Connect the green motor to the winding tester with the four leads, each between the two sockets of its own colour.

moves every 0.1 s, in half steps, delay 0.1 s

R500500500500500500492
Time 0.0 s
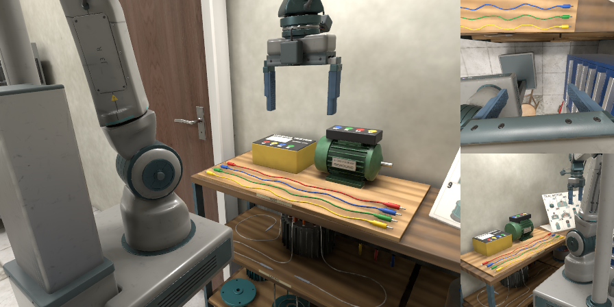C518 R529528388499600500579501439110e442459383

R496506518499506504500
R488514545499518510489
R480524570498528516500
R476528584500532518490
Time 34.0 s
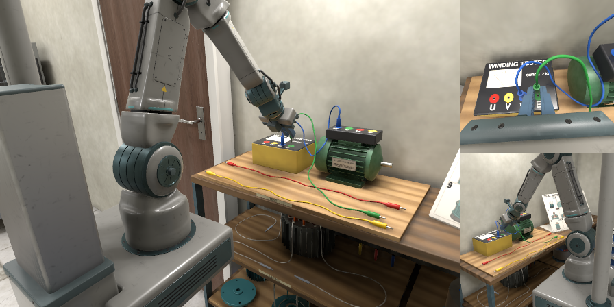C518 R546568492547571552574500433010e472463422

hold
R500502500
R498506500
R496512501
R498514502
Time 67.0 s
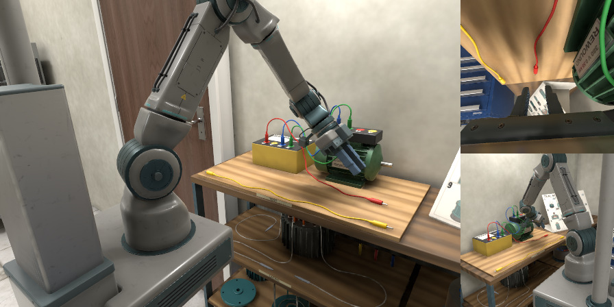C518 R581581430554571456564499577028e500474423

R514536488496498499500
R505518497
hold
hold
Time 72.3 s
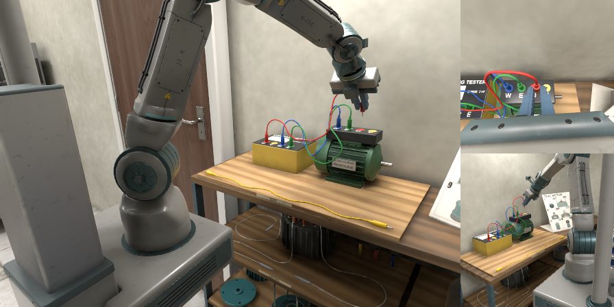C518 R591544462546573551576498435010e491465398

R513542524506504501500
R507526511502502498500
hold
R500500500500500500500
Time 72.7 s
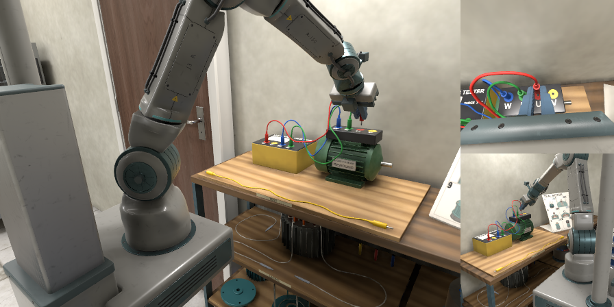C518 R592550465548571552574500433010e496468398

hold
R500500500
hold
R498500498
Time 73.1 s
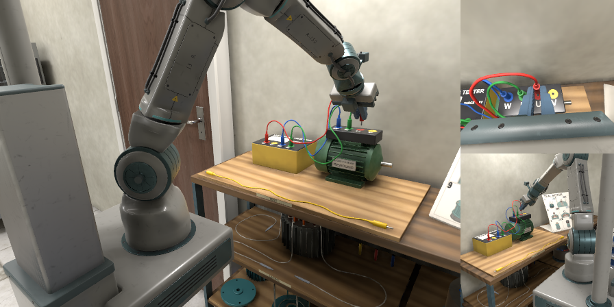C518 R592550465547571552574500433010e496468398

R500506500
R500510500
R498512500
R498512500
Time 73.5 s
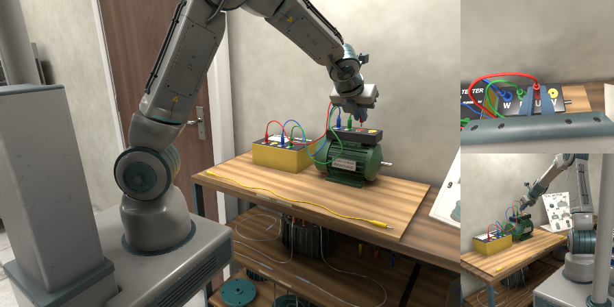C518 R592551465547571552574500433010e496468398

R498512500
R500514500
R500514500
R500514500
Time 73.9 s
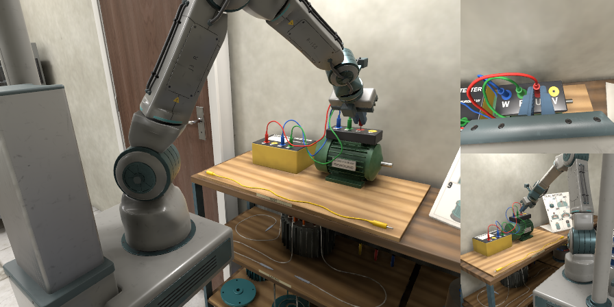C518 R592554465547571552574500433010e497468397

R500518500
R500524500
R500528498
R500534498
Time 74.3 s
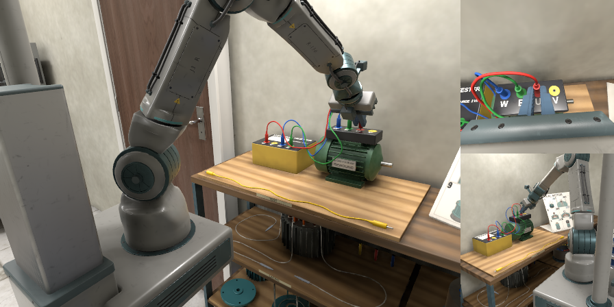C518 R592555465548570553574499433010e499469396

hold
R500520500
R500512500
R500502500
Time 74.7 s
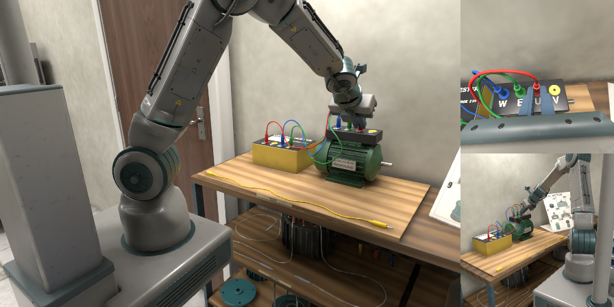C518 R592556465548570553574500433010e500470395

R500498500
R500494500
hold
hold
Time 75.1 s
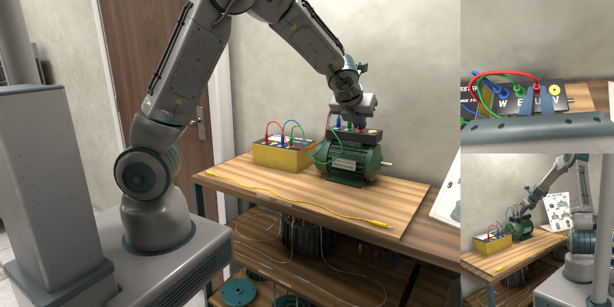C518 R592556465547572552574500433010e499469397

hold
R500496500500500498512
hold
hold
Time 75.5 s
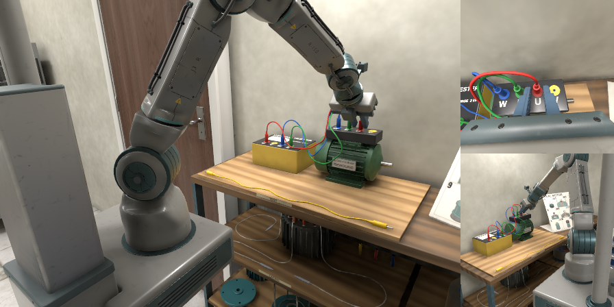C518 R592556466547571552574499433022e499469397

R500502498
hold
hold
hold
hold
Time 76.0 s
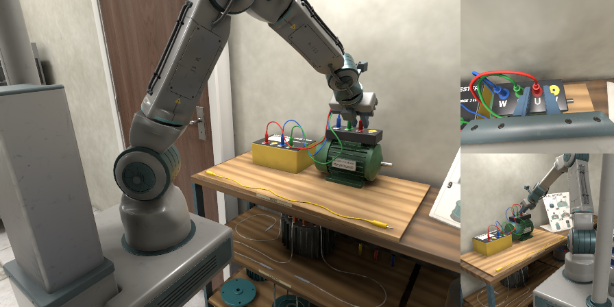C518 R592556465547571552574499433022e499469397

R478478483
R456454466501502504500
R428446464500508512500
R414462476499516522500
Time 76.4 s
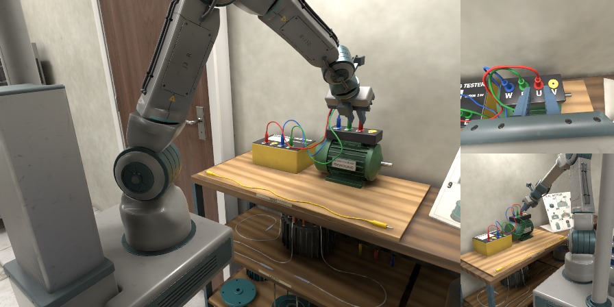C518 R584549460546572551573502431022e488464396

R414484492498520530500
R419496499497522534500
R425506506497524534500
R426510512497524534503
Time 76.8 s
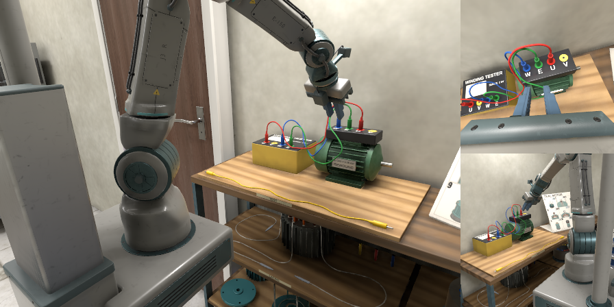C518 R568547459537582544559516421022e475460400

R425514516497522534500
R427516516499522534500
R429518514499524534500
R429516516497524534500
